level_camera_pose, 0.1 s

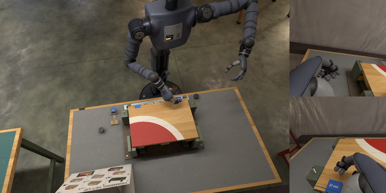R 178 1108 644, 71 69 9, 13 -1 -99, 48, tips 15 15 125, 24 79 125, 6 79 126, -10 40 66, -21 39 59. L 503 951 708, -69 67 -27, -37 -1 93, 50, tips 15 -14 124, 21 -79 125, 4 -79 125, -13 -80 121, -28 -82 110. Base. Camera 1339, -4 86 51, 100 5 0
R544777411571569509513499401048t500500500i500500500m500500500r500500500l500500500 L626738427431567473463499593050t500500500i500500500m500500500r500500500l500500500 B500500500

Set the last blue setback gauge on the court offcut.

R537774411571570509513499401048t500499500l500500499 Li500499500r500499500l500501500
